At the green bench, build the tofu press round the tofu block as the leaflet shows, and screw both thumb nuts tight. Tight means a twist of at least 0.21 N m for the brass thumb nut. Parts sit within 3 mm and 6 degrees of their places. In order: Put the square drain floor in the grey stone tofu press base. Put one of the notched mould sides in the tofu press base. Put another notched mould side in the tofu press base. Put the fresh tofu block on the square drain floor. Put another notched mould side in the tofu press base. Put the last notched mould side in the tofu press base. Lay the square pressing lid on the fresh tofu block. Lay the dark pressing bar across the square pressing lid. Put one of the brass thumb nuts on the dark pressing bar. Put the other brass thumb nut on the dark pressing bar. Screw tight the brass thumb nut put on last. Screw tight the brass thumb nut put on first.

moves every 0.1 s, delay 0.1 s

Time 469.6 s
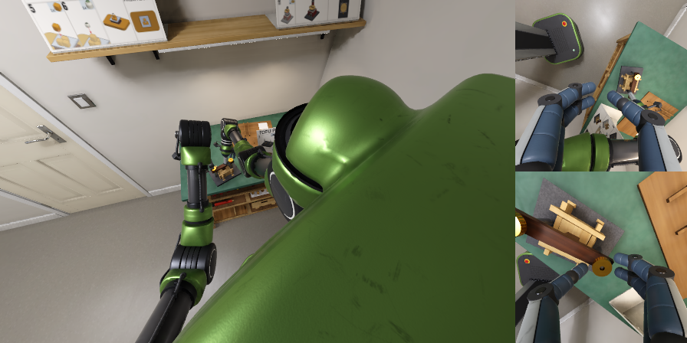C558 R458711406501600508517492598037t500473645i512527647m488527646e495625345 L450636345501600499442501582016t500517646i512484646m488484647e460628259 E446557

R501497497499444499500
R502497497499444499500
R502497497500443499500
R502498497500443500500
R502498498500444500500
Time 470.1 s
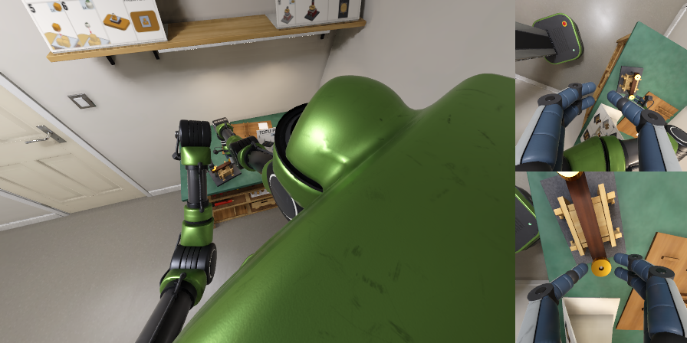C558 R459711406496600506443492582037t500473645i512527647m488527646e490621346 L450636345501600499442501582016t500517646i512484646m488484647e461628259 E446557

R501498498500444499500
R502498498500444499500
R501498498501444499500
R501498499500444499500
R501498499500444499500
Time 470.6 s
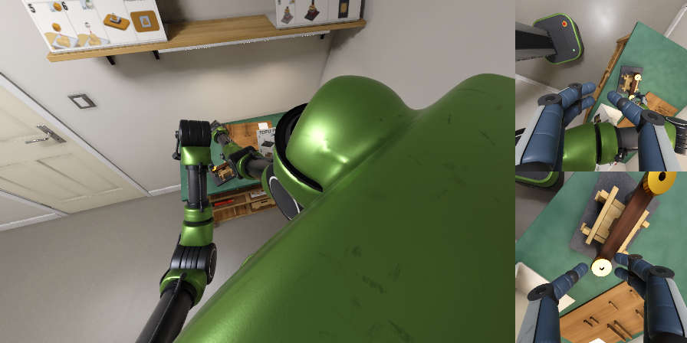C558 R459711406493600501402492519037t500473645i512527647m488527646e490629337 L450636345501600499442501582016t500517646i512484646m488484647e461628259 E446557

R501498499500444499500
R501499499501444500500
R500499499501444500500
R500499499501444500500
R500499499501444500500
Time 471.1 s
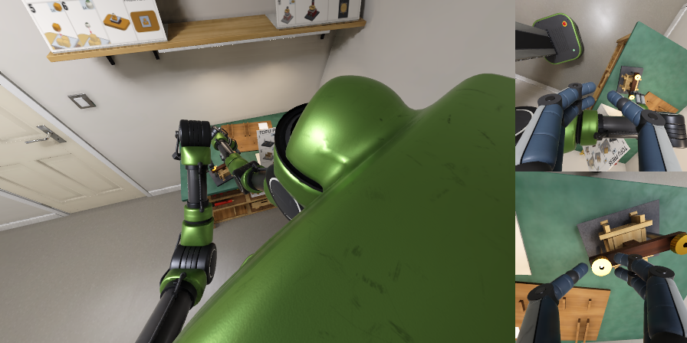C558 R459710407494600495417492444037t500473645i512527647m488527646e495638327 L450636345501600499442501582016t500517646i512484646m488484647e461628259 E446557

R500499499501444500500
R500499499501445500500
R500498499501446500500
R500498499501449500500
R500498499501451500500
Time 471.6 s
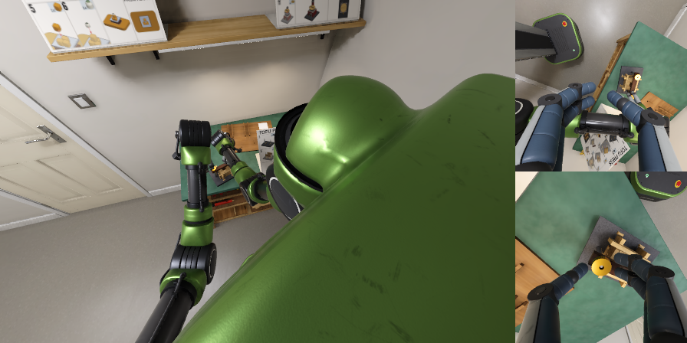C558 R458711407499600492479492403037t500473645i512527647m488527646e502644320 L450636345501600499442501582016t500517646i512484646m488484647e460628259 E446557

R500499499501457500500
R500499499501465501500
R500499499501476501500
hold
R500499499500494500500
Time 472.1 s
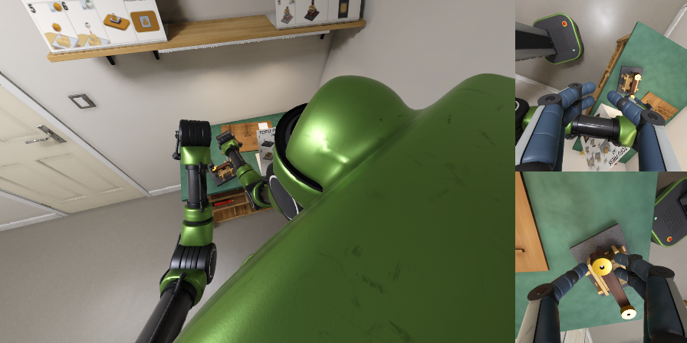C558 R458710407502600493529493405037t500473645i512527647m488527646e505645318 L450636345501600499442501582016t500517646i512484646m488484647e460628259 E446557

hold
R500499499500499500500
hold
hold
Rt500503500i500496500m500497500
Rt500510500i500495500m500490500
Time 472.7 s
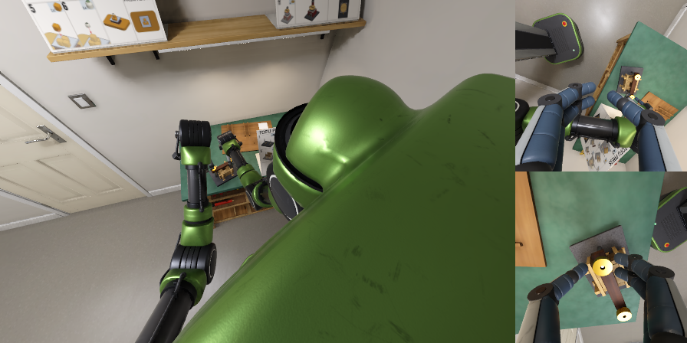C558 R458711407502600493533493406037t500473645i512526647m488527646e505645319 L450636345501600499442501582016t500517646i512484646m488484647e460628259 E446557

R500498497t500504500i500495500
Rt500504500i500495500m500496500
Rt500503500i500495500m500497500
Rt500501500i500499500m500500501
Rt500510497i500494498m500493498
